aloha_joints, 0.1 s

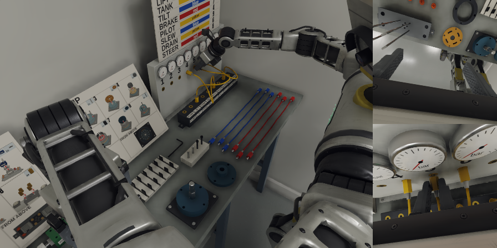R joints 75 47 -77 68 63 -54 -151, 667 -351 166, 62 -3 -78, -5 -100 -1, 15. L joints -16 118 21 100 117 -89 19, 385 406 318, 0 0 -100, 0 -100 0, 110. Torso joints 435. Base. Camera 117 502 735, 45 -60 -67, -82 -57 -4
[-0.277, 2.058, 0.374, 1.746, 2.041, -1.546, 0.329, 1.00, 1.314, 0.821, -1.336, 1.192, 1.091, -0.935, -2.637, 0.14, 0.435, 0.000, 0.000, 0.000]

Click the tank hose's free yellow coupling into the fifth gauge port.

[-0.292, 2.067, 0.378, 1.737, 2.046, -1.540, 0.325, 1.00, 1.317, 0.784, -1.329, 1.120, 1.087, -0.896, -2.672, 0.00, 0.435, 0.000, 0.000, 0.000]
